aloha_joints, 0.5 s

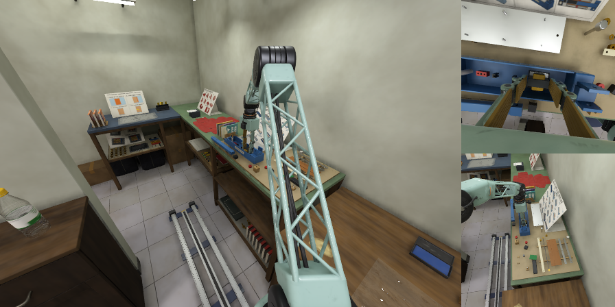R joints 31 49 73 0 58 -121, 839 -483 70, 0 0 -100, -100 0 0, 64. Torso joints 46. Base. Camera 56 162 648, 72 -45 -53, -53 -85 0
[0.538, 0.850, 1.278, -0.003, 1.008, -2.104, 0.37, 0.046, 0.000, 0.000, 0.000]

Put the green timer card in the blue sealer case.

[0.542, 0.779, 1.269, -0.003, 1.088, -2.109, 0.37, 0.046, 0.000, 0.000, 0.000]
